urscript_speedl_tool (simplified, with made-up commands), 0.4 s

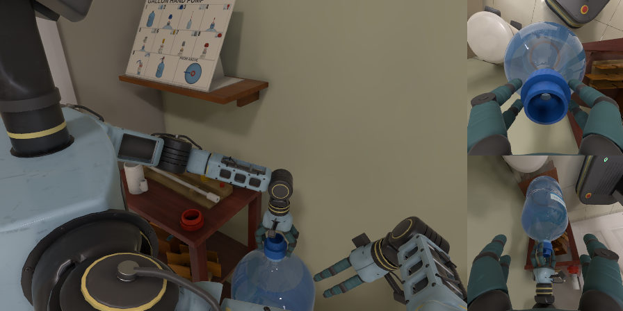R 247 559 483, -31 84 45, -83 0 -56, 112, tips 19 -66 131, 19 66 131, -19 66 131, -19 -66 131. L 122 664 677, -1 100 0, -94 -1 35, 68, tips 19 42 131, 19 -42 131, -19 -42 131, -19 42 131. Base. Camera 1453, -1 46 89, 100 1 0

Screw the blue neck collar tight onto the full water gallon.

right: speedl(in_tool([0.000, 0.000, 0.000, 0.00, 0.00, 0.00]), a=5)
right: rq_move(0)
right: set_thumb([0.000, 0.000, 0.000])
right: set_index([0.000, 0.000, 0.000])
right: set_middle([0.000, 0.000, 0.000])
right: set_ring([0.000, 0.000, 0.000])
left: speedl(in_tool([0.000, 0.000, -0.001, 0.01, 0.00, -2.09]), a=5)
left: rq_move(101)
left: set_thumb([0.000, 0.000, 0.000])
left: set_index([0.000, 0.000, 0.000])
left: set_middle([0.000, 0.000, 0.000])
left: set_ring([0.000, 0.000, 0.000])
set_base([0.000, 0.000, 0.000])
